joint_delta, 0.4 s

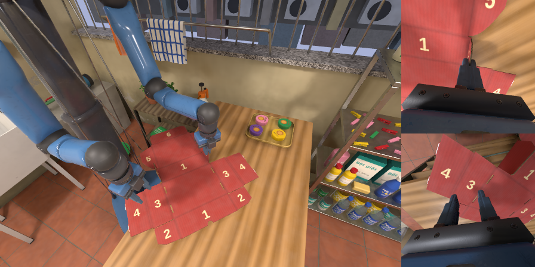R joints 4 -13 126 7 -106 -1, 370 -211 1006, 14 11 -98, 0 99 11, 40. L joints -21 16 86 -2 -108 -21, 488 71 968, -8 7 -99, 66 75 0, 2. Torso joints 831. Base. Camera 693 -379 1574, -32 63 -71, 91 41 -5

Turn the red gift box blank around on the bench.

R538501500503494463500 L460617319474586190499 B500500500
